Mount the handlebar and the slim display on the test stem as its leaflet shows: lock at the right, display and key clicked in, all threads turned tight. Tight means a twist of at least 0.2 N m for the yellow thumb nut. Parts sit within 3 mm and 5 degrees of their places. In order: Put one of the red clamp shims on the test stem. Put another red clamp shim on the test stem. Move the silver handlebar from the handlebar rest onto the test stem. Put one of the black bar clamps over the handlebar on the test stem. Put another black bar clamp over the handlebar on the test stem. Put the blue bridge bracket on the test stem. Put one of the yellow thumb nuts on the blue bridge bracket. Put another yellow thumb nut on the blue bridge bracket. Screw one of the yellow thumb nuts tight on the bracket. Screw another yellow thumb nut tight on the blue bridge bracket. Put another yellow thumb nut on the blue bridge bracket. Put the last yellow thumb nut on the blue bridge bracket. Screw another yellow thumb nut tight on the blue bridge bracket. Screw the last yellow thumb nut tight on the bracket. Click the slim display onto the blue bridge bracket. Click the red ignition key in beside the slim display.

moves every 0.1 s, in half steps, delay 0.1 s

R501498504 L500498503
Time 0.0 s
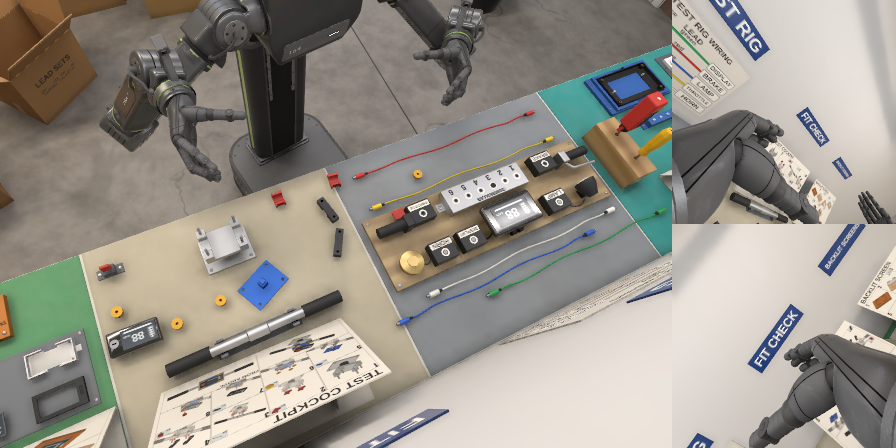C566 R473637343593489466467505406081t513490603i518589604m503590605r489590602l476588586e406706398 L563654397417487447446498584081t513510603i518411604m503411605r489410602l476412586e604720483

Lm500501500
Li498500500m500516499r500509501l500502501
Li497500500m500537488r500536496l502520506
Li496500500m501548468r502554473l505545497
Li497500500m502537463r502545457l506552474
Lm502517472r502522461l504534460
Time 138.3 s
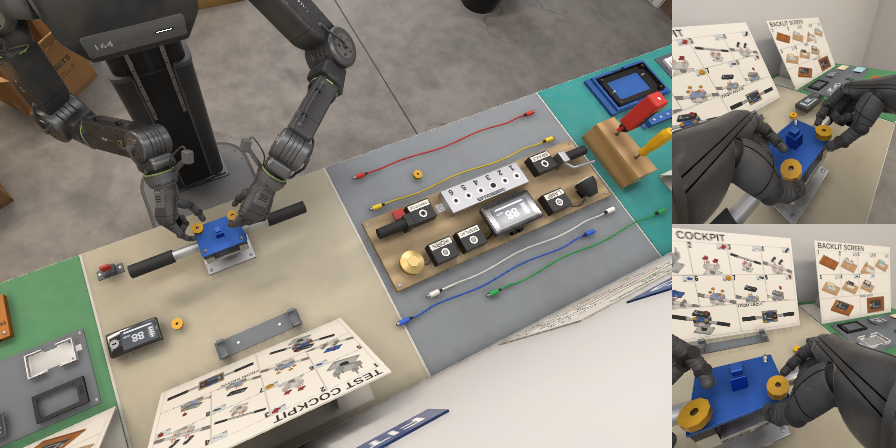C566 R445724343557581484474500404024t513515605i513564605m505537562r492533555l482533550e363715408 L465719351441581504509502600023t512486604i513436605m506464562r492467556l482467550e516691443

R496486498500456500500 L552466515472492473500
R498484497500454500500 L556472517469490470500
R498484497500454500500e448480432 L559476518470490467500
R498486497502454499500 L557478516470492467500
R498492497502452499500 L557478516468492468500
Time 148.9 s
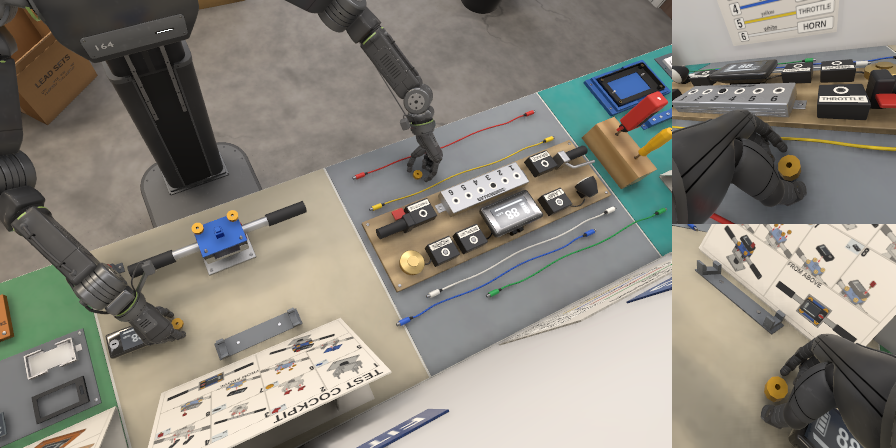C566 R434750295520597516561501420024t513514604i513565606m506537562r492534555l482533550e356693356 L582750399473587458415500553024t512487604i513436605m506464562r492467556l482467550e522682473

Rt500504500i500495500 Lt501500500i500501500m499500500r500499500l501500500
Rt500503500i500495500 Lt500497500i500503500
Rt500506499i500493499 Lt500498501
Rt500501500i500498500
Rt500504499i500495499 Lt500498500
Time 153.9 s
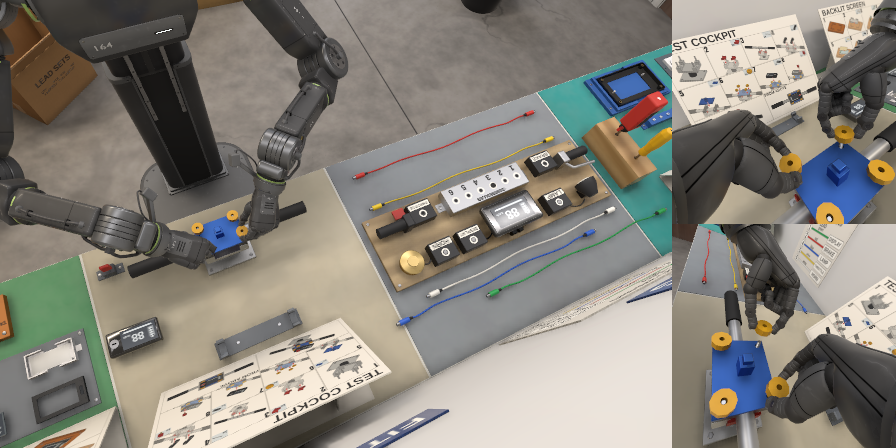C566 R450719330506597525596501473011t513522604i512555605m505537555r492535549l482534544e356687350 L470717339450586490478499598010t513476604i513445605m505463556r492465550l482466545e512694437

Rt500507499i501493499 Lt501494499i501506499
Rt501512497i502488497m500500499r500500499l500501500 Lt501496499i501505499r499499500l499500500
Rt501518495i503483495m500500498r500501498l500501498 Lt501495499m500500501l500501501
Rt501514496i502485495 Lt500496499i500505499r500501502l501501502
Rt501511498i502489497m500500498r500501498 L501500502t500497499i500504499m500500502r500501502
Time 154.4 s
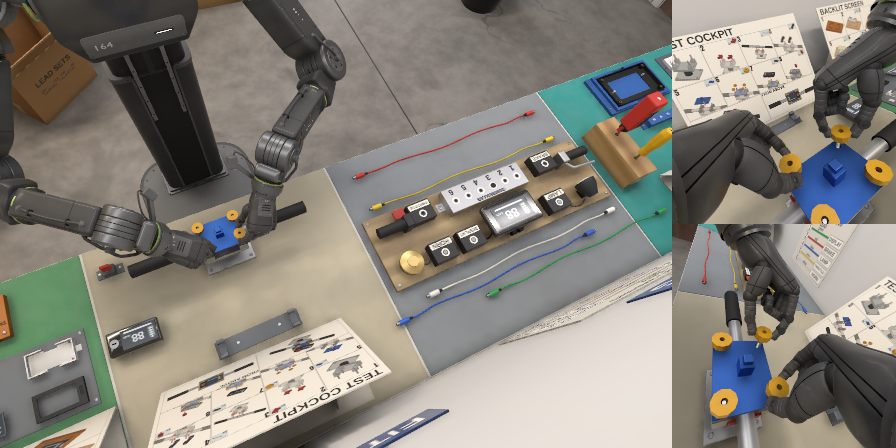C566 R450719330506597525596501473010t513523604i513555605m505537556r492535550l482534546e356687350 L470718339450586490479499598011t513477605i513445605m505463555r491464549l481466544e511694437

R500498503t501507498i501492498m500500498r500501498l500501498 L502500503i500503499m500500503r500501502l501500502
Rt500505499i501495499m500501498l500500499 Lt501498499r500500502
Rt500504499i500496499m500501500r500499500l501500500 Lt501496499l500500502
Rt500503499i500497499m500500502r500499502l501499502 Lt501492498i501508498l500500501
Ri500498499m500499503r500499503 Lt501487497i502512497m500500499r500500499l500500499
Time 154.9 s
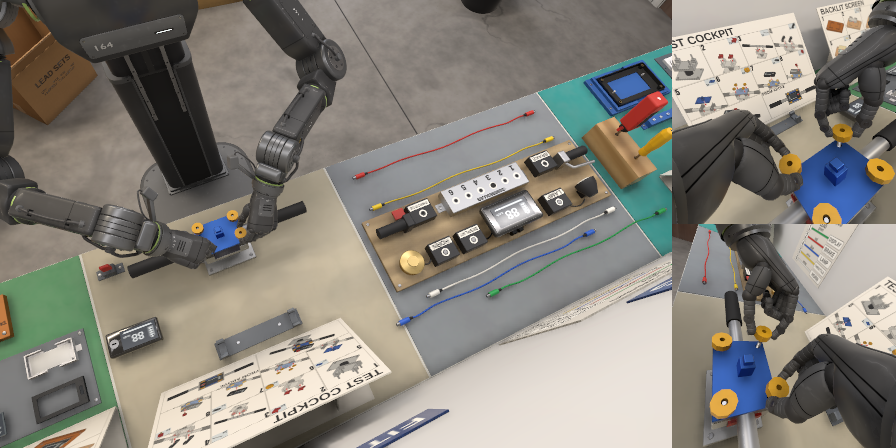C566 R450719330506597525596501473011t512523604i513555605m506538554r492536548l482535543e356687350 L470718339450586489479499598012t513478604i513444605m505463558r492465552l482466547e511694437

Rt500502500m500499503l500499503 Lt502482495i503518494m500500498r500500498
R500500503t501505499i501495499m500500503r500500502 L498500501499502498500t501483495m500500497l500500498
R501502502499502498500t501509498i501491498m500500501l500500501 L497504502498500497500t501485496i502515495r500500498l500499498
R501506502t501514496i502486496m500501499r500500499l500501499 L494508502497500492500t501487497i501513496m500500498r500500498
R500508503498502497500i502487496m500500497r500500498l501501498 L494510502t502489498i501511497m500500498l500499498
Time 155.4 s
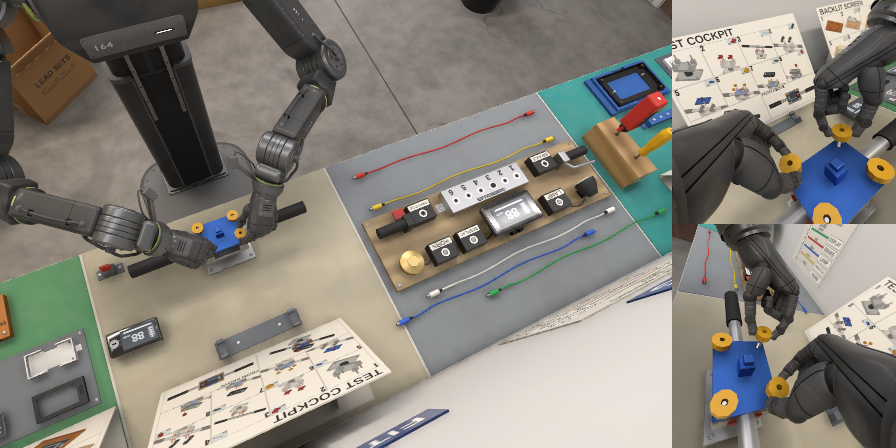C566 R451719330506597525596501472011t513523604i513555605m506537558r492535551l482533547e356687350 L470719339451586489479500598010t513477604i514445605m505463555r492465550l482466545e511694437

R500508503t501512497i502489497 L497508502t502491498i501509497m500499498r500499498
R500508503t501510498i501490498m500500498r500500498l500501498 L500508503t501493498i500507498
R500508503t501509498i501491498m500501498r500501498 L500508503t500495499i500506499m500499500r500499500
R500508503500506500500t501508498i501492498 L500510500500506500500t500496499i500504499m500500502r500500501l501501501
R498508501500514500500t501506499i501493498 L500508500500514500500m500501503r500501502l501501502
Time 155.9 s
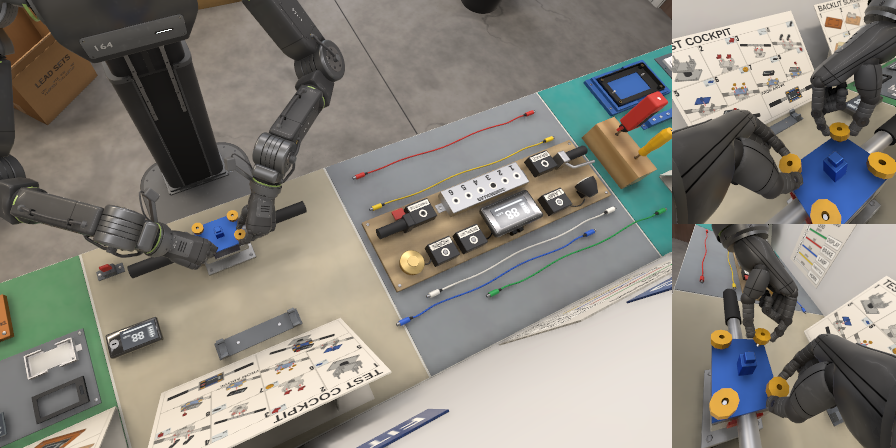C566 R451721331508597524596500472010t512523604i513555606m506537554r492535549l482535544e356688351 L469721339453588488479502598011t513477604i512445605m506462553r492464548l482465543e510695438

R498506501500526500500t501504499i501495499m500500501l500499500 L500506500500526500500t501497499m500501503r500501503
R498502501500536500500t500504499i500497499m500499502r500499501l501499501 L500504500500536500500i501503499m500501503l500501502
R498502504500542500500t501503499i500498499m500499503r500499502l501499502 L499502498500542500500t500495499i501505499m500500502
R498502504500542500500m500499503r500499503l501499503 L499500498500542500500t499491498i501510498m500500501l500500501
R497502502500530500500t501505499i500497499m500500503r500499503 L499498498500530500500t499486496i502516495m500499499r500500499l500499499
